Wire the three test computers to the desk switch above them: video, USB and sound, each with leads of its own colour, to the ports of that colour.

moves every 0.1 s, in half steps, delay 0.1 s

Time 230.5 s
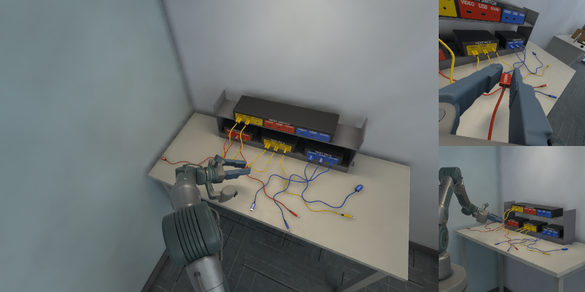C551 R501698381590534529530502405019e465618290

R548450559502460501500
R547456563503458499500
R549466567503458499500
R547476569500458500500
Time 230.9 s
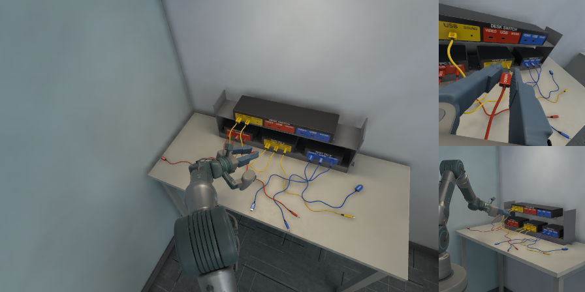C551 R511688394578533553556502417019e474610283

R548488572502460501500
R545496571503462500500
R540504562503466500500
R533504552500472500500
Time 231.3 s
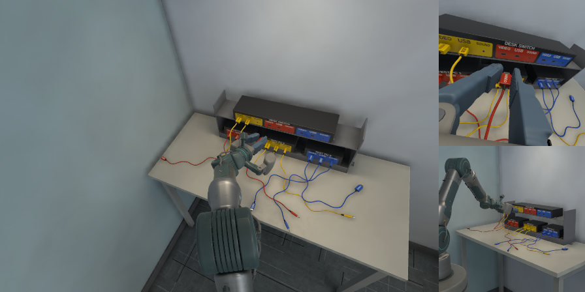C551 R520686409560533573577502436019e484609283

R524502535501480502500
R516500521503488500500
R507500507502494499500
R503498500500498500500
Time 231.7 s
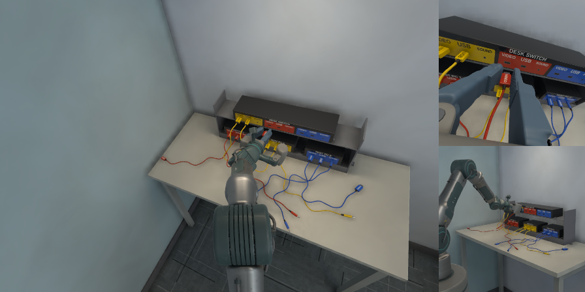C551 R525687417548532582586502449019e490611286

hold
hold
hold
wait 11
R505496507502498499500
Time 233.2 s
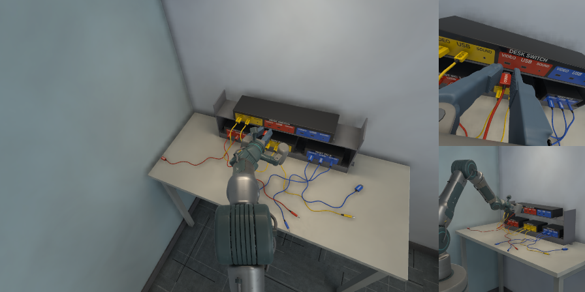C551 R526687418547532582586502449019e490611286

R509494516
R512494525503496498500
R512494525
R512496521503498498500
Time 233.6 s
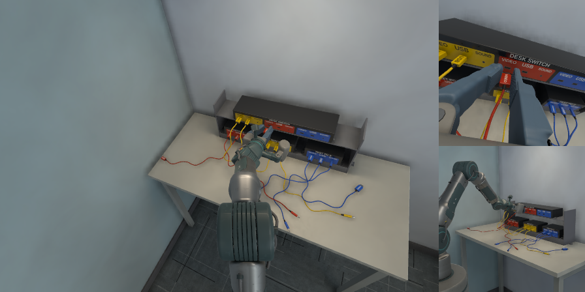C551 R527687422546531583587502451019e491613288

R510496515
R508496512
R505496508
R503496505
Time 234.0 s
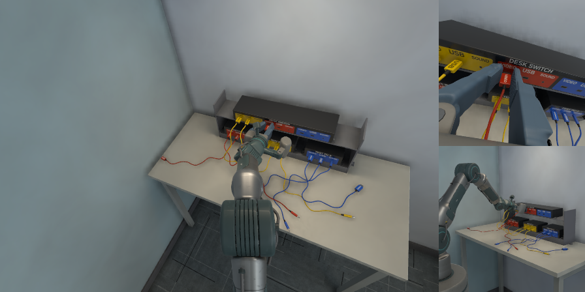C551 R529686425546530584587502452019e492615290

hold
hold
R508496509503500501500
R515496516
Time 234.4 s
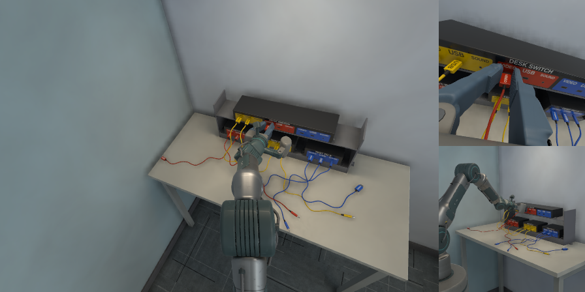C551 R529686425546530584588502452019e492616291

R520496523503500498500
R520496523
R521496525
R519496521
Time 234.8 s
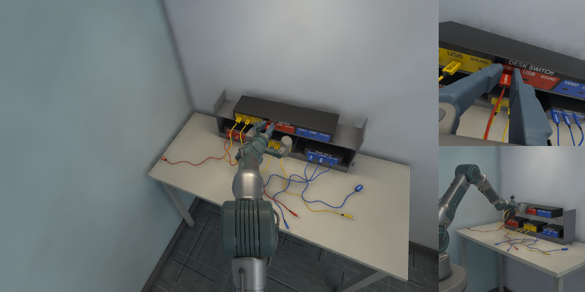C551 R530686426545529584588502452019e493617292

R510496512
R504496502498502501500
R502496499
R499496496
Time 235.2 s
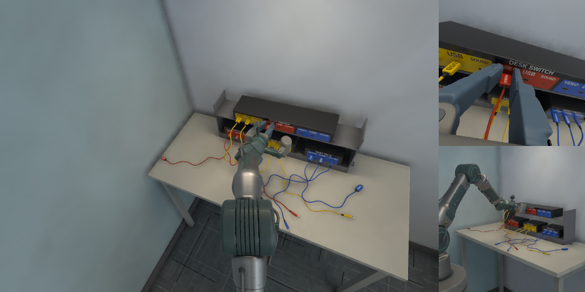C551 R530686426546529584587502451019e493616291

hold
hold
hold
R503498498498498501510
R502498499498498501506
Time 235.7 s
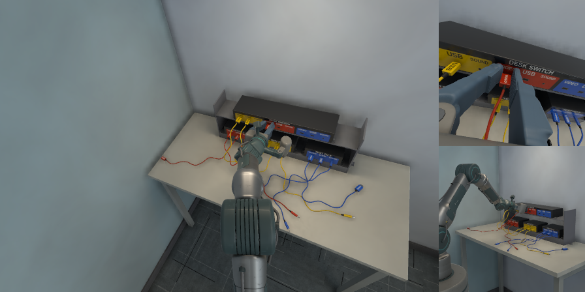C551 R530686426546529584587502451019e492616291

hold
hold
R501498497500500500500
R498498494
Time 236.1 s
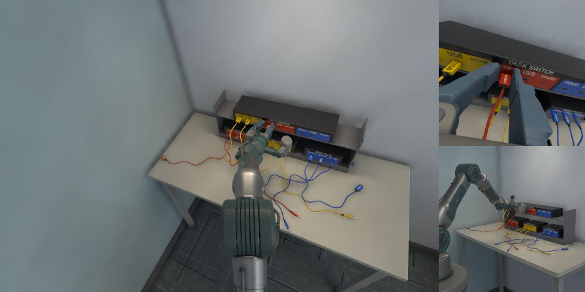C551 R530686426545530584588502452025e493616291

R496496491
hold
hold
R502498496
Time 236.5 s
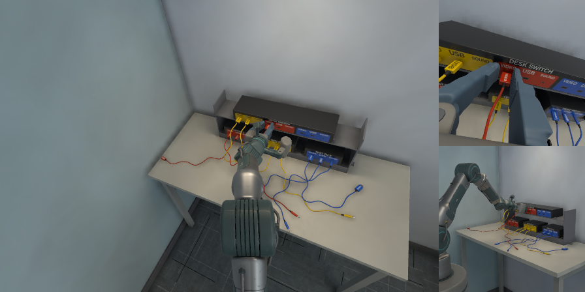C551 R529686425545530584588502452025e492615290

R502498496500500500475
hold
hold
hold
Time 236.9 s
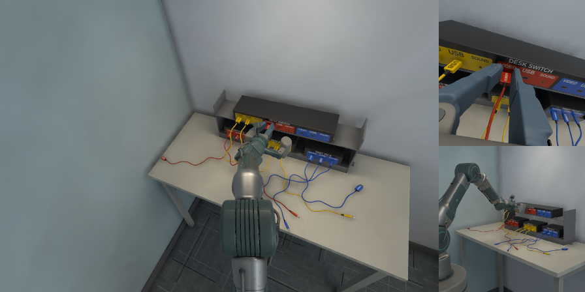C551 R529686425546530584588502452019e492615290

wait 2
R505496504
R510496508502500499500
R514496515
R516496518504502500500
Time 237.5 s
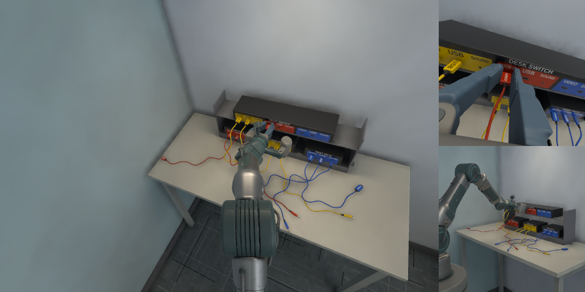C551 R529687426545530584588502452019e493616291

R518494517
R517494515
R510494508502502499500
R504494500
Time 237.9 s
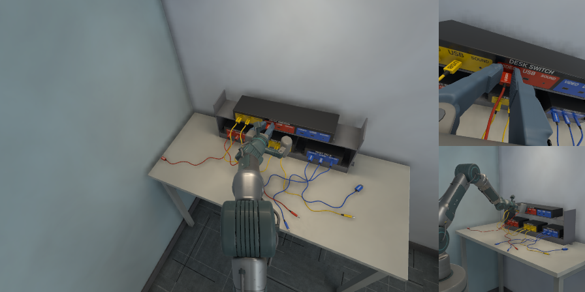C551 R529687426545530584588502453019e493616291

R502496496
R502496496
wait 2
R501496494
hold
R500496493
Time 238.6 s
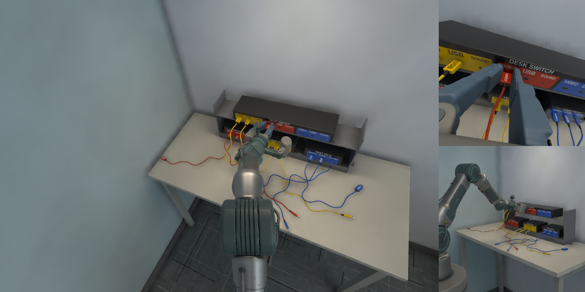C551 R529687426546529584588502452019e492616291

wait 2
R501496494498500501510
R502494496498500501506
hold
R502494496
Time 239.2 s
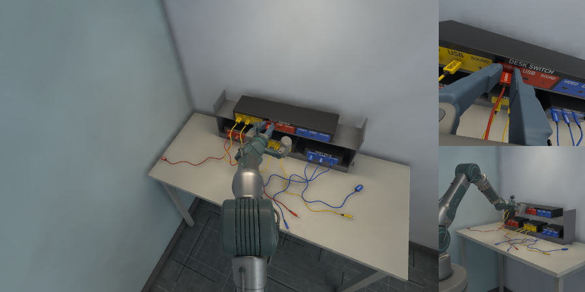C551 R529686426546529584588502452024e492615290

R501486490503502501500
R498472478504504502500
R492456455507510503500
R492454434509518506505
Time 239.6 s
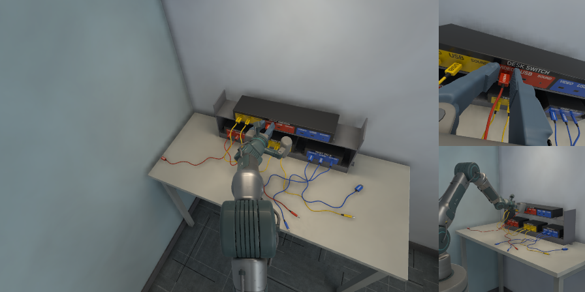C551 R529684424546529584587503451025e492614289

R498476419509528508500
R506504414506536511507
R510526416503540510500
R510534416501542507503
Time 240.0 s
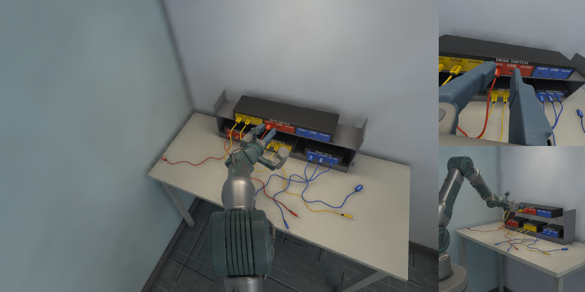C551 R528679409559527576577511437032e488607281

R511540418498542504500
R509542421497542503503
R511544424497542503500
R510544427495542503500
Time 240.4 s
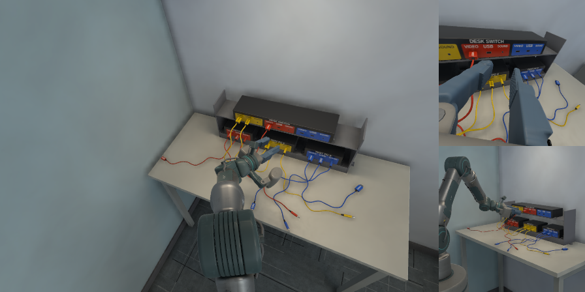C551 R530687393577529557555514418038e483607281

R509544429494542501500
R507542430494542500505
R506544432494542500500
R507542434492542500500
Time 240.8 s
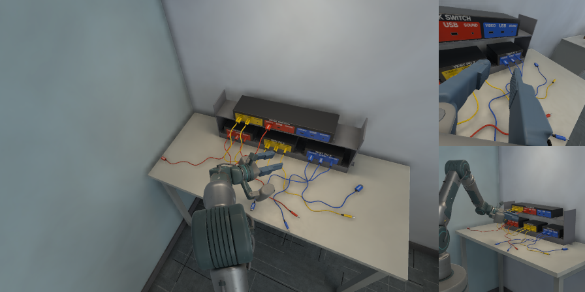C551 R531696378589532532529511405043e480612286

R506542437492542501500
R504542441492542499504
R503542443492540499500
R503540445490540500500
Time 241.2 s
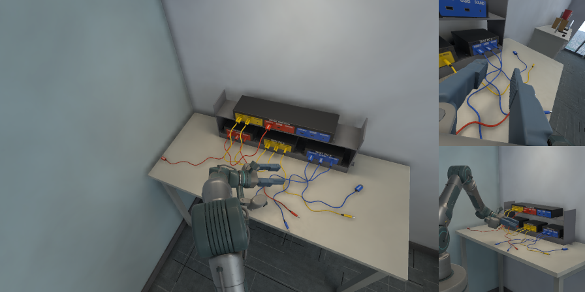C551 R532705366595533503501506400047e478619294

R504538446490540502500
R501542451490540502504
R501540452490540502500
R501538456490538503500
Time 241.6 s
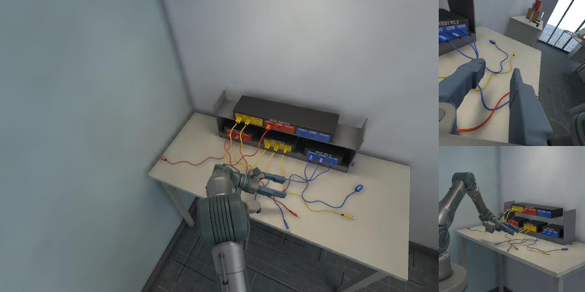C551 R532714355591533474473500404051e479629301

R500532463492532502500
R499526469492526502500
R499516477494518502500
R502508485496512501500
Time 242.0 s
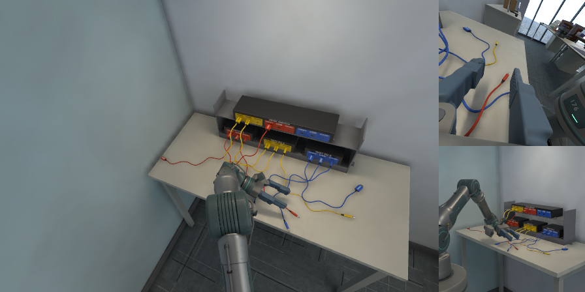C551 R532722348582531451451493413051e482638307

hold
R501500496
hold
hold
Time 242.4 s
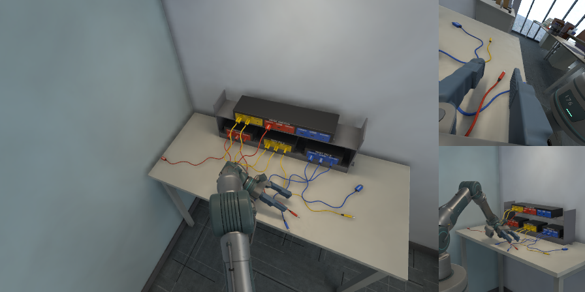C551 R532723346579531446446491416051e483640309

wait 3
R511502495500502500495
R520506490500502500479
R534514483500504500500
R542518480501506497472
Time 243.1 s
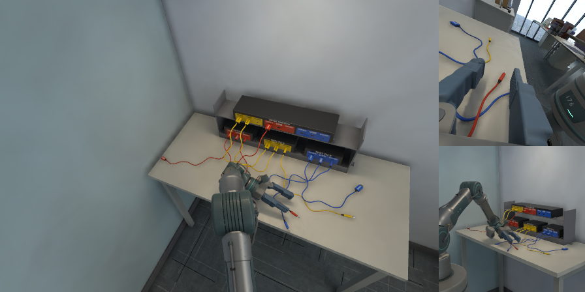C551 R535724345578531446445491417051e484640309

R539522483
R529520487500504500500
R517516494
R510516498
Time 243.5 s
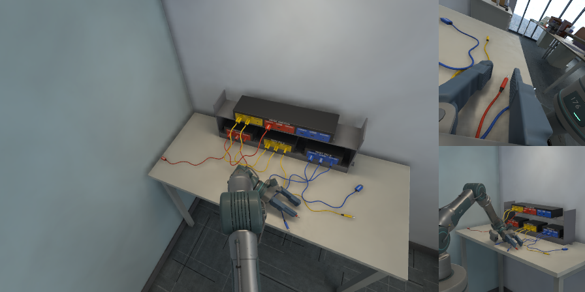C551 R542729342576530443442492419026e489643310

R504514500
R504512499
hold
hold
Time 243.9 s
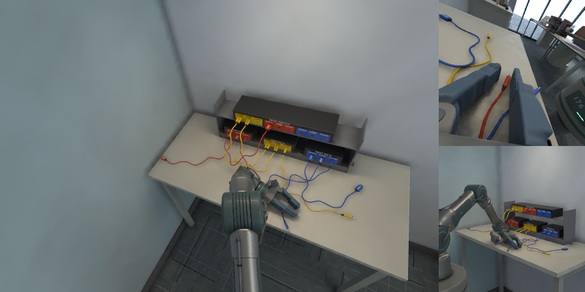C551 R543732342576530443442492419022e490645311

R501504497500500500478
hold
R501504497499500503500
R500504496
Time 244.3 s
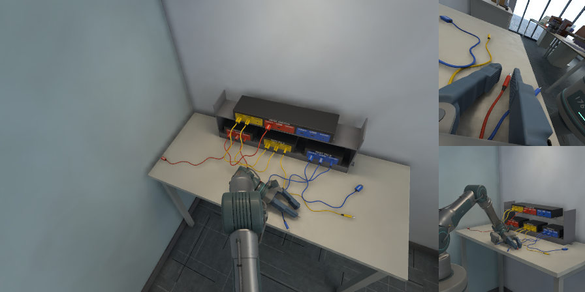C551 R543732342577530443442493419013e490645311

hold
hold
hold
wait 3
R499486496501498502500
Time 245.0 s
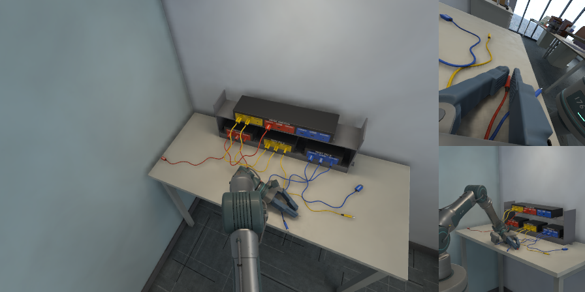C551 R543732342577530443443492419007e490645311

R493470498501496502500
R474450510502488499500
R451444522502478499500
R423456533502468499500
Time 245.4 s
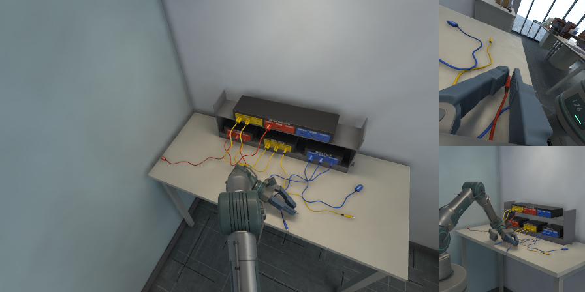C551 R539726344580531448448492415007e488641309

R407474539502464501500
R402488545502462501500
R406488550504462501500
R411488559504460500500
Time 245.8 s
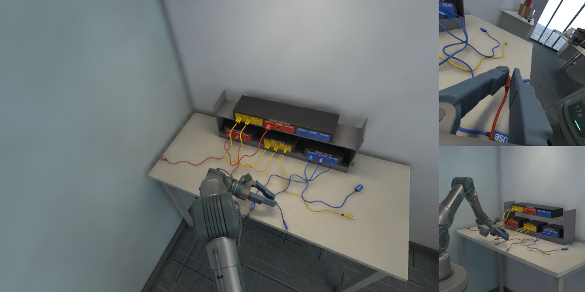C551 R520721353590532471471494404007e474634304

R415484566504460502500
R422482574504460502500
R429478577504460502500
R442474573504460500500
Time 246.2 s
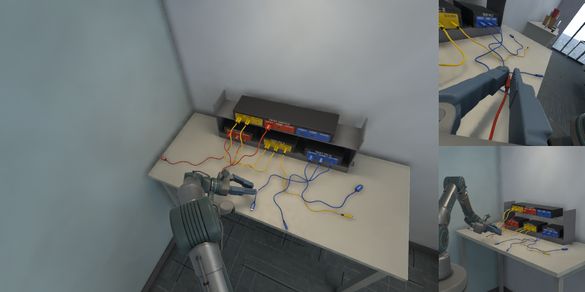C551 R503718368595532498499496400007e462633301

R460468563504460501500
R504458542504460501500
R546448522504460501500
R578444519504460501500
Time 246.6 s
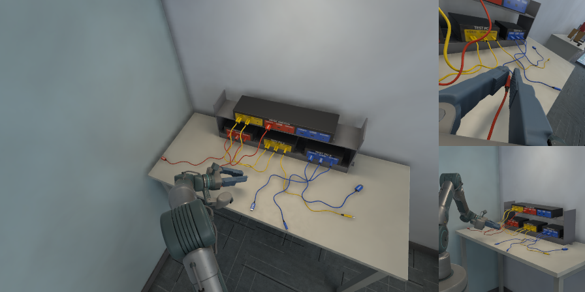C551 R498711380591532525527498404007e459628297

R586444528504460501500
R588448539504462502500
R587450545504462502500
R587452550504460500500
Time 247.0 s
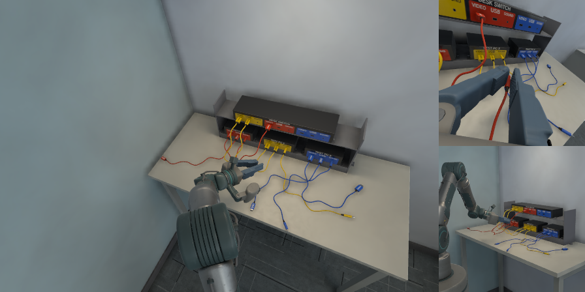C551 R515700387580532551553501415007e473613287

R584454554504460500500
R582456557504460501500
R577460561504462501500
R567468554504468501500
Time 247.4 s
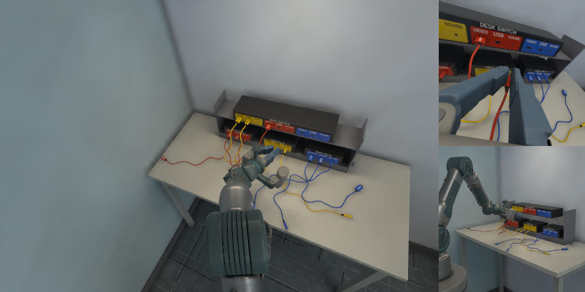C551 R532691399562531572575502434007e487607281

R553474546503474500500
R537480532503482500500
R524486519503488500500
R512492508
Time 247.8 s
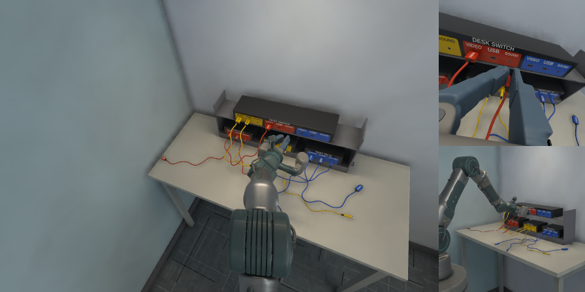C551 R542688407550530581585503447007e497607281

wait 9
R500496497
hold
hold
hold
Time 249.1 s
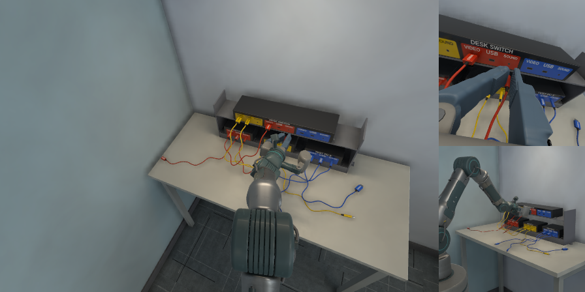C551 R543687408548529583586504449007e498608281

R503496508500498500500
R509494518
R512494526502498499500
R512496526502498499500
R510494520
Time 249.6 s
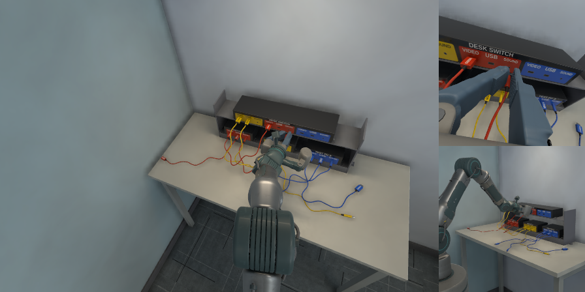C551 R544686412547529583586503450007e499609283

R509494516500498500500
R507496512
R507498510
R504496505
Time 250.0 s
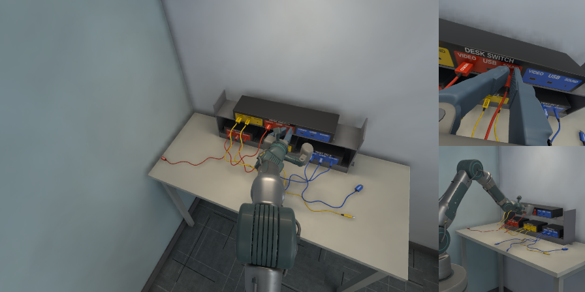C551 R546686416546529584587503451007e500611285

hold
hold
R502496499502500499510
R502496499502500499506
hold
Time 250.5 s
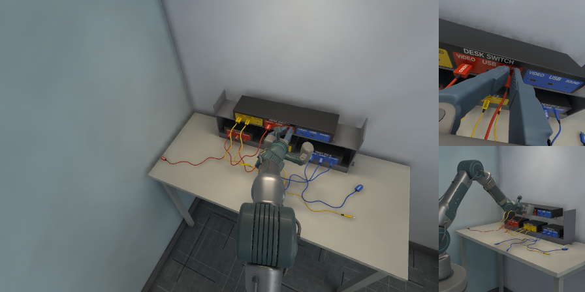C551 R547686416546529584587503451007e500612285

hold
R498500494500500500500
R496504488
R496504488
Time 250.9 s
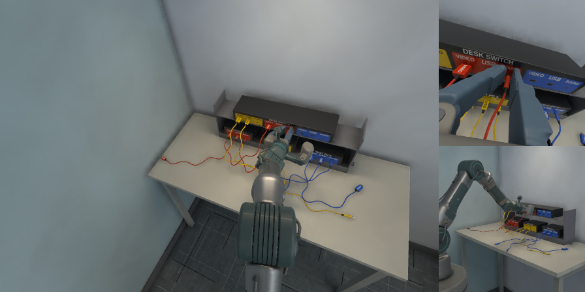C551 R547686416546529584587503451013e500612285

R497500492
hold
hold
R499498498500498500487
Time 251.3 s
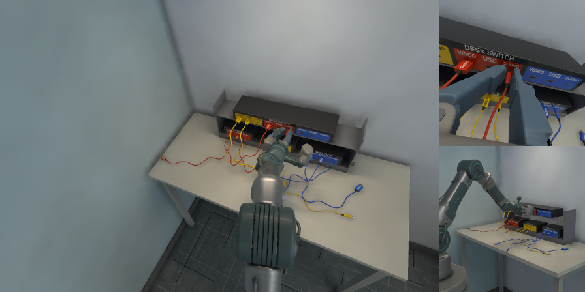C551 R546687415546529584587503451013e500611285

hold
R500498497500500500500
hold
R499496498
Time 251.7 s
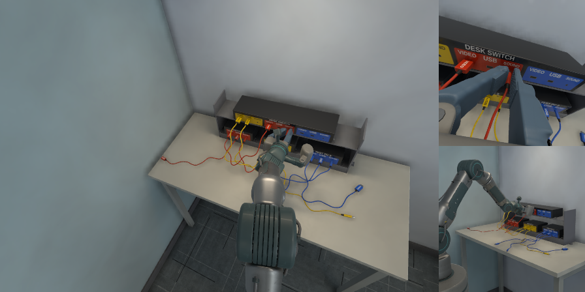C551 R546687415546529584587503451008e500611285

R499496498497500502500
R499494498495500503500
R502494503
R506494508
